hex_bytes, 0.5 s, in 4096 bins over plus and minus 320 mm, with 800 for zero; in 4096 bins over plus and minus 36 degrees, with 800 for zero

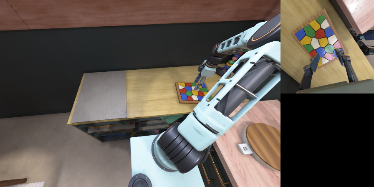R 434 576 502, 0 100 1, -30 1 -95, 66. Base. Head -6 54. Camera 1540, 0 81 58, 100 0 0

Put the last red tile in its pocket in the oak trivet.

7828287AD800800800863800800800800800
